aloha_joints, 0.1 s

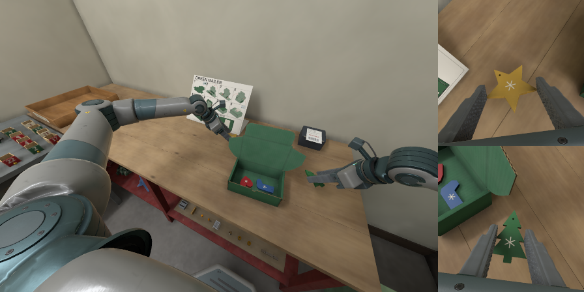R joints 104 50 -114 123 -107 45 28, 590 -152 120, 35 40 -85, 78 -62 3, 42. L joints 79 57 -86 102 -96 49 -5, 696 250 98, 41 -44 -79, -76 -65 -4, 78. Torso joints 663. Base. Head 26 43. Camera 129 37 594, 65 32 -68, 44 -90 0
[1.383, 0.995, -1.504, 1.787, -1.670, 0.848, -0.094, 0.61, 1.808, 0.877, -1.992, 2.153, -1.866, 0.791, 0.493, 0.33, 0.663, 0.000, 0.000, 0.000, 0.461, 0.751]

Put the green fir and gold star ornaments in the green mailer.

[1.377, 1.161, -1.487, 1.954, -1.532, 0.898, -0.304, 0.53, 1.837, 0.760, -1.958, 2.127, -1.539, 0.761, 0.038, 0.26, 0.663, 0.000, 0.000, 0.000, 0.461, 0.751]
